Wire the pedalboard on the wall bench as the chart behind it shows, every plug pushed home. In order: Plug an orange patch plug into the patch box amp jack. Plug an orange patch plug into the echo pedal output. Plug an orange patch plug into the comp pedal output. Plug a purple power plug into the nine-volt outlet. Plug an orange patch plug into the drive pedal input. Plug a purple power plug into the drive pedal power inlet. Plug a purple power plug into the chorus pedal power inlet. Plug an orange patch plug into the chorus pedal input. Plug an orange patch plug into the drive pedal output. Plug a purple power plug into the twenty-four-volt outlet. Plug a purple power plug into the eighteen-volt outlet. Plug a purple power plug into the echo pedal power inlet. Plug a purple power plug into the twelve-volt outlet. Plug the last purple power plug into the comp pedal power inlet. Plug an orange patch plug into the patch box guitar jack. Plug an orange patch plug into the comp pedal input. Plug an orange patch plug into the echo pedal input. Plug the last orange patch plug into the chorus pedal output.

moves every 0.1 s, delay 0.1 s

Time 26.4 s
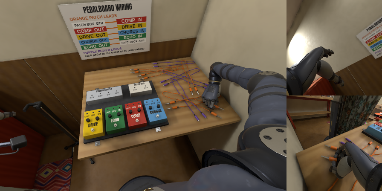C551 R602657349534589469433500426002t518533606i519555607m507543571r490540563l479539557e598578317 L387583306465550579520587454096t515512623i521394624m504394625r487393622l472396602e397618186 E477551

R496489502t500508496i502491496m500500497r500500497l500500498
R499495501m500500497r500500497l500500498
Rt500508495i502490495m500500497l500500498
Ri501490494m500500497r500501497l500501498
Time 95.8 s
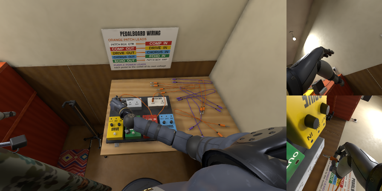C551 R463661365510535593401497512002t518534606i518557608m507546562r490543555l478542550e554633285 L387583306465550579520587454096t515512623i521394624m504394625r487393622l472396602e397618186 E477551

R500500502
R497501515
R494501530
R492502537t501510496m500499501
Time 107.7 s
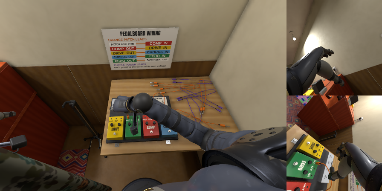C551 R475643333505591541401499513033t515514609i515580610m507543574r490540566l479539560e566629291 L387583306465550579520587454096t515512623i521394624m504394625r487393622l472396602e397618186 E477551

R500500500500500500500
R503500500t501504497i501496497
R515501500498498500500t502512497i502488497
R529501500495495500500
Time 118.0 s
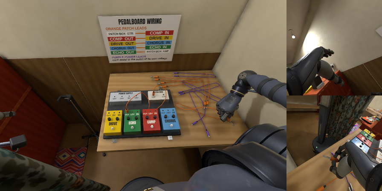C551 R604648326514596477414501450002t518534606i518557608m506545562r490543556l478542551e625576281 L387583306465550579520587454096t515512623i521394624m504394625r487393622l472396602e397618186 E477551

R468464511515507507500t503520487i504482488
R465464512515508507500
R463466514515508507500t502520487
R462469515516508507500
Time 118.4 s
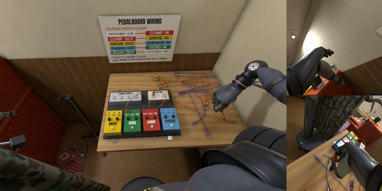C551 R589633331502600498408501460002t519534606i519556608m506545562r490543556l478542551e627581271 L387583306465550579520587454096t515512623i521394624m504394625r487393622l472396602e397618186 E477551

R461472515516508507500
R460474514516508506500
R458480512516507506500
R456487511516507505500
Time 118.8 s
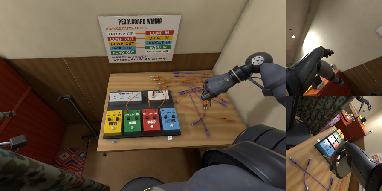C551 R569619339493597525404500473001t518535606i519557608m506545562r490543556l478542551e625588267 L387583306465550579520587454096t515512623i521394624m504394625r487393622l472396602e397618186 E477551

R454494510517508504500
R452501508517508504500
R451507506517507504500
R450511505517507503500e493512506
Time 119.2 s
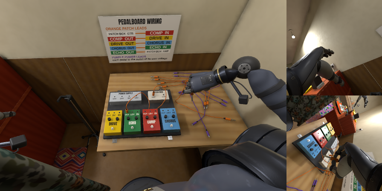C551 R551616344492589546402500482001t518535606i519557608m506545562r490543556l478542551e623591268 L387583306465550579520587454096t515512623i521394624m504394625r487393622l472396602e397618186 E477551

R449514504518508503500e488519509
R449515503518508503500e479534508
R450517502518507502500e464553502
R450519501518507501500e448565491
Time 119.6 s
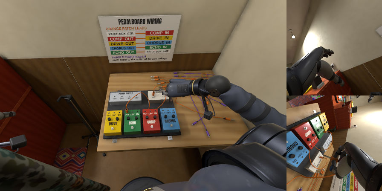C551 R527622346496571570400499495001t518535606i519557608m506545562r490543556l478542551e613606271 L387583306465550579520587454096t515512623i521394624m504394625r487393622l472396602e397618186 E477551

R452524500518507501500e439564477
R456530499517507500500
R462538499517507499500
R470542498516507499500
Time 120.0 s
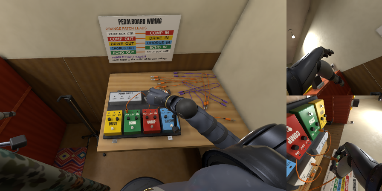C551 R510630347503554584400497505001t518535606i519557608m506545562r490543556l478542551e594626263 L387583306465550579520587454096t515512623i521394624m504394625r487393622l472396602e397618186 E477551

R483540497512505498500
R493533497507502498500
R499520498t502518489i504483488
Rt501513493i503486492r500501499
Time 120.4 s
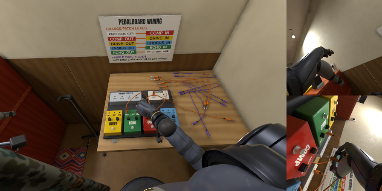C551 R502645347510538592401497512001t518535606i519557608m506545562r490543556l478542551e577634246 L387583306465550579520587454096t515512623i521394624m504394625r487393622l472396602e397618186 E477551

R500502500500500500500t501509495i502490495m500500499
Ri502491495
hold
Rm500500501
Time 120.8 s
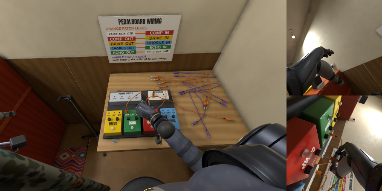C551 R501646347510537592401497512002t519534606i519557608m506545562r490544555l478542550e576634244 L387583306465550579520587454096t515512623i521394624m504394625r487393622l472396602e397618186 E477551

hold
hold
R501503499
R501505499
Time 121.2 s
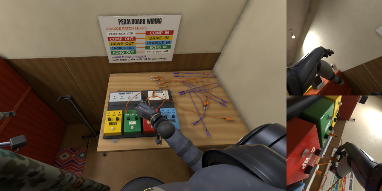C551 R501646347510537592401497512002t519534606i519557608m506545563r490544555l478542550e576634245 L387583306465550579520587454096t515512623i521394624m504394625r487393622l472396602e397618186 E477551

R501507499
R501507499
hold
R500502500
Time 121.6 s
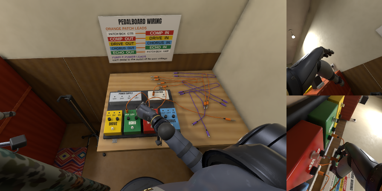C551 R502649346510537592401497512002t519534606i519557608m506545563r490544555l478542550e576634243 L387583306465550579520587454096t515512623i521394624m504394625r487393622l472396602e397618186 E477551

hold
hold
R499499501
hold
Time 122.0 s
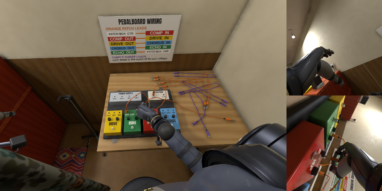C551 R502650346510537592401497512002t519534606i519557608m506545563r490544555l478542550e576634243 L387583306465550579520587454096t515512623i521394624m504394625r487393622l472396602e397618186 E477551

R499501501
R500502500
R500503500
R500504500
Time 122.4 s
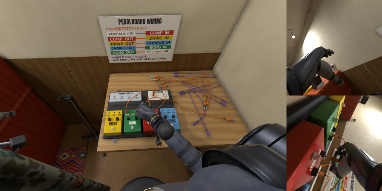C551 R502650347510537592401497512002t518534606i519557608m506545563r490544555l478542550e575634243 L387583306465550579520587454096t515512623i521394624m504394625r487393622l472396602e397618186 E477551

Rt501510495i502489494r500499500
Rt501512494i502487493
Rt501511494i501488493
Rt501512494i500487492
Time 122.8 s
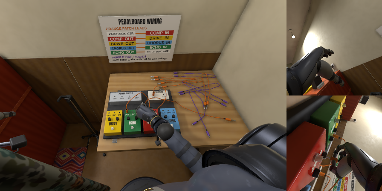C551 R502651347510537592401497512002t518534606i520557608m506545563r490543555l478542550e575634243 L387583306465550579520587454096t515512623i521394624m504394625r487393622l472396602e397618186 E477551

Rt501509495i501490494r499501500
hold
hold
hold
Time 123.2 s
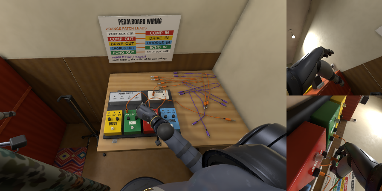C551 R502651347510537592401497512002t518534606i518557608m506545563r490544556l478542550e575634243 L387583306465550579520587454096t515512623i521394624m504394625r487393622l472396602e397618186 E477551

R501502500
R502504500
R502506501
R501506501
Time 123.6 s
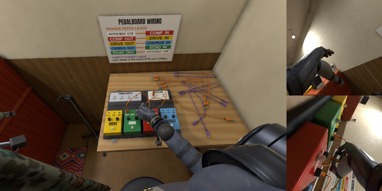C551 R502652347510537592401497512002t519534606i518557608m506545563r489544556l478542551e575634243 L387583306465550579520587454096t515512623i521394624m504394625r487393622l472396602e397618186 E477551

R501506500t500510495i502489494
R502508500t501512494i503487492
R502508501t502514493i503485491
R502509501t503516492i504484490
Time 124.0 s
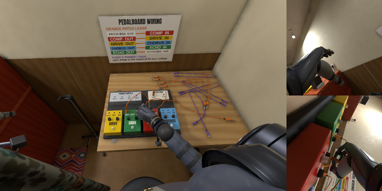C551 R502654347510537592401496512002t517534606i518557608m506545563r489544556l478542551e575634243 L387583306465550579520587455096t515512623i521394624m504394625r487393622l472396602e397618187 E477551

R502510501t503518490i504482488
R502509501t503519489i504481487
R502510501
R502511501
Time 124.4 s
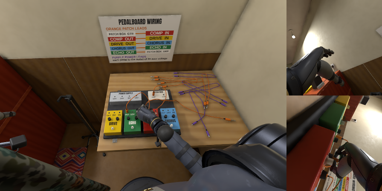C551 R502655347509537593401496512001t517535605i519557608m506545563r489544556l478542551e575634242 L387583306465550579520587455096t515512623i521394624m504394625r487393622l472396602e397618187 E477551

R503513501
R503514501
R502514501
R502511501
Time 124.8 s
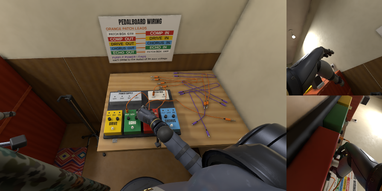C551 R502657347509537593401496512001t517535605i519557608m506545563r489544556l478542551e574634242 L387583306465550579520587455096t515512623i521394624m504394625r487393622l472396602e397618187 E477551

R503509501
hold
hold
R503502501t503514493i503485491
R503496501t501505498i501494498
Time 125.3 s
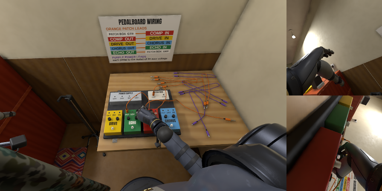C551 R502658347509536593401496512001t517535605i519557608m506545563r489544556l478542551e574634242 L387583306465550579520587455096t515512623i521394624m504394625r487393622l472396602e397618187 E477551

R502496501t500499500i500501500
Rt499498500i500502500
R502497501t499497500i500503500
R501498500t499496500i500503499
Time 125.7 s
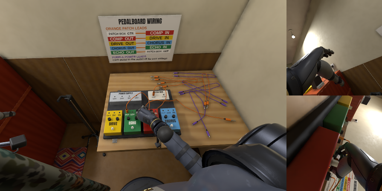C551 R502657346510538592401497512004t518534606i518559609m506545563r489544556l478542551e574634241 L387583306465550579520587454096t515512623i521394624m504394625r487393622l472396602e397618186 E477551

R500498493t499489501i498512499m500499505r500498504l500498504
R499495484499500500500t498484504i496523500m500498507r501497506l500499503
R498487481495500500500t499487503i497518502m500499508r501496505l501498506
R497480483491500501500t499490502i499509502m500500506r500499505l501499502
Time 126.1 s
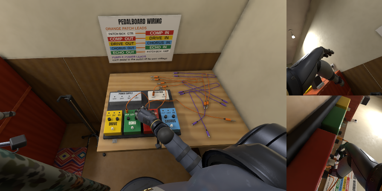C551 R502656343510538592401497512020t516523607i517572608m506544567r490542559l478541553e575633238 L387583306465550579520587454096t515512623i521394624m504394625r487393622l472396602e397618186 E477551

R498476488487500502500m500500505r500500504l501498503e508499512
R499475493484500502500i500499501l501499503e506501522
R499475497483500502500r500500502l500500503e503503530
R499476498483500502500r500500502l500500502e499504532
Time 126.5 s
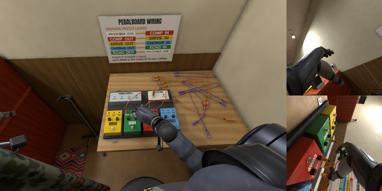C551 R501646338509554584401497513034t515513609i516581610m506543574r490540564l479539557e578633243 L387583306465550579520587454096t515512623i521394624m504394625r487393622l472396602e397618186 E477551

R499478499483501502500e494504533
R500479499483501502500e490503534
R500479500483500502500e487503535
R500478500483500502500
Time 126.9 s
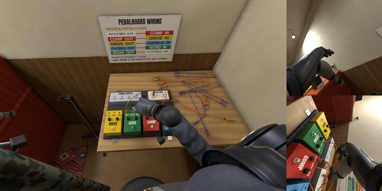C551 R501636336508576565401498514034t515513609i515581611m506543574r490540566l479539559e575635261 L387583306465550579520587454096t515512623i521394624m504394625r487393622l472396602e397618186 E477551

R499479500483500502500
R499480500484500501500
R500484500487500501500
R500488500490500501500
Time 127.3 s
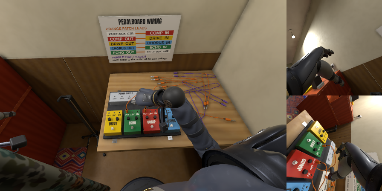C551 R501628335506589545401499514034t515513609i515581611m506543574r490540566l479539559e567634276 L387583306465550579520587454096t515512623i521394624m504394625r487393622l472396602e397618186 E477551

hold
R500498500
hold
hold
B500500501
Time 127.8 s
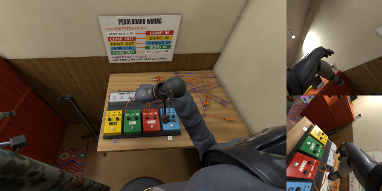C551 R501626335505592539401499514034t515513609i515581611m506543574r490540566l479539559e566634279 L387583306465550579520587454096t515512623i521394624m504394625r487393622l472396602e397618186 E477551

B500500511
B500500529
L499500499 B500500545
L498500498 B500500551
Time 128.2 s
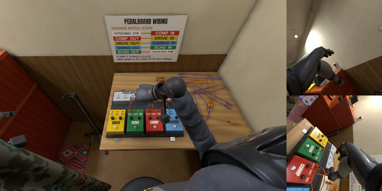C551 R501626335505592539401499514034t515513609i515581611m506543574r490540566l479539559e565634278 L387583306465550579520587454096t515512623i521394624m504394625r487393622l472396602e396618186 E477551

R498500499 B500500545
B500500531
R502500501
R503500501 L503500502
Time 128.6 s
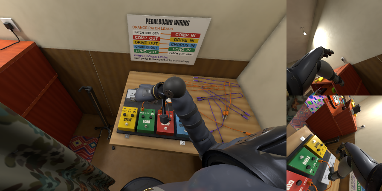C551 R501626335505592540401500515034t515513609i515581611m506543574r490540566l479539559e566634279 L387583306465550579520587455096t515512623i521394624m504394625r487393622l472396602e397618186 E477551

hold
hold
hold
hold
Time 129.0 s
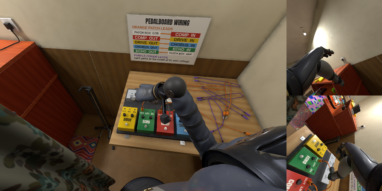C551 R501626335505592540401499514034t515513609i515581611m506543574r490540566l479539559e566634278 L387583306465550579520587454096t515512623i521394624m504394625r487393622l472396602e397618186 E477551

E488503
E464509
E438515
E427517
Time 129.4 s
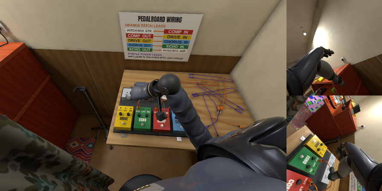C552 R492625335502592540400499506034t515513609i515581611m506543574r490540566l479539559e561633284 L381583296459550576524587456096t515512623i521394624m504394625r487393622l472396602e401618178 E472552

E439514
hold
hold
hold
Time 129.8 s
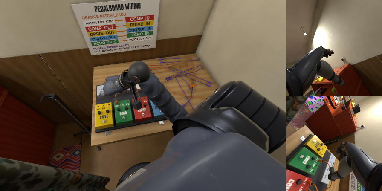C555 R466624330492592539402499482034t515513609i515581611m506543574r490540566l479539559e546632297 L368581266442550564534587463096t515512623i521394624m504394625r487393622l472396602e415617156 E458555

hold
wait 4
R499499502500501500500
R497498504501502501500e503497506
R495497507502503502500e507495511
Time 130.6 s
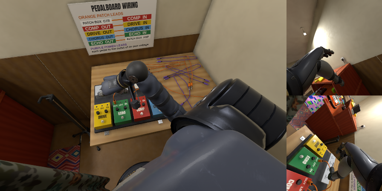C555 R465624331492592539402499482034t515513609i515581611m506543574r490540566l479539559e545632299 L368581265441550563534587464096t515512623i521394624m504394625r487393622l472396602e416617155 E458555

R494495511503505504500e508494515
R493493514504507505500e509492518
R491492515504507505500e511488521
R490491517504507507500e514484524
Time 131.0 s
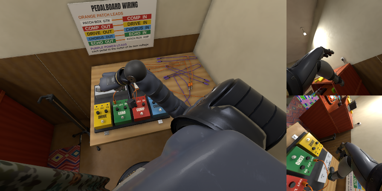C555 R462621335491590544401495489034t515513609i515581611m506543574r490540566l479539559e548629304 L368581265441550563534587464096t515512623i521394624m504394625r487393622l472396602e416617155 E458555

R489490519505508508500e516482526
R489489521505508510500e517479528
R490488522505507511500e520475529
R491488523505506512500e522471529
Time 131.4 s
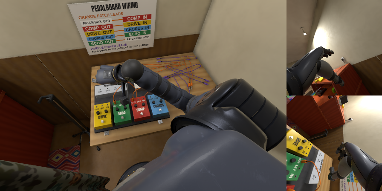C555 R456616345485584552402482501034t515513609i515581611m506543574r490540566l479539559e556618319 L368581265441550563534587464096t515512623i521394624m504394625r487393622l472396602e416617155 E458555

R493487523505505513500e524466528
R496488522504503513500e526462526
R499489522503502513500e527459523
R503491522502500512500e528455520
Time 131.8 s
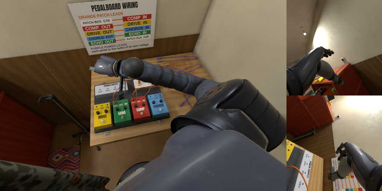C555 R453611353475578558406466505034t515513609i515581611m506543574r490540566l479539559e564607329 L368581265441550563534587464096t515512623i521394624m504394625r487393622l472396602e416617155 E458555

R509493522500498511500e530452516
R516496521497497510500e531449511
R522498520495497508500e531450505
R530499519493497506500e531449499
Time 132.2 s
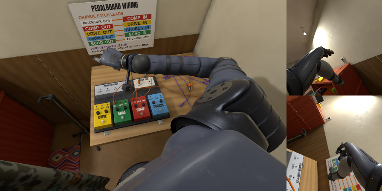C555 R456608363462573557413451504034t515513609i515581611m506543574r490540566l479539559e576586336 L368581265441550563534587464096t515512623i521394624m504394625r487393622l472396602e416617155 E458555

R537501518491497504500e532449493
R545503517489497501500e531451487
R553504514486499499500e530452481
R560505511483501498500e529454477
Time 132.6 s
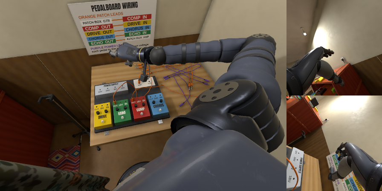C555 R472609371456577546415447507034t515513609i515581611m506543574r490540566l479539559e590564333 L368581265441550563534587464096t515512623i521394624m504394625r487393622l472396602e416617155 E458555

R565505507482503497500e527458472
R569504502481505497500e525464467
R571503498479507496500e524468464
R571502493479508496500e520471463
